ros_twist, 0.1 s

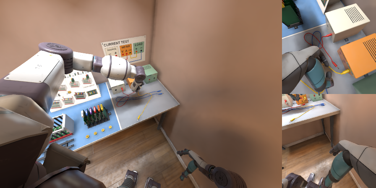R 230 -201 -22, -35 45 -82, 93 4 -37, 119, tips 21 -14 152, 30 130 154, 6 130 154. L 707 238 76, 62 -25 -74, 52 -59 63, 10, tips 24 -37 134, 26 -80 135, 9 -54 93. Base. Head 19 49. Camera 99 24 723, 62 21 -76, 32 -95 0

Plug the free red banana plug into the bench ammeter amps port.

right_twist: {linear: {x: 0.000, y: 0.000, z: 0.000}, angular: {x: 0.00, y: 0.00, z: 0.00}}
right_gripper: {position: 0.119}
right_thumb: {thumb_x: 0.000, thumb_y: 0.000, thumb_z: 0.000}
right_index: {index_x: 0.000, index_y: 0.000, index_z: 0.000}
right_middle: {middle_x: 0.000, middle_y: 0.000, middle_z: 0.000}
left_twist: {linear: {x: -0.096, y: 0.062, z: 0.027}, angular: {x: 0.42, y: 0.44, z: -1.07}}
left_gripper: {position: 0.010}
left_thumb: {thumb_x: 0.000, thumb_y: 0.000, thumb_z: 0.000}
left_index: {index_x: 0.000, index_y: 0.000, index_z: 0.000}
left_middle: {middle_x: 0.000, middle_y: 0.000, middle_z: 0.000}
cmd_vel: {linear: {x: 0.000, y: 0.000}, angular: {z: 0.00}}
head: {pan: 0.00, tilt: 0.00}
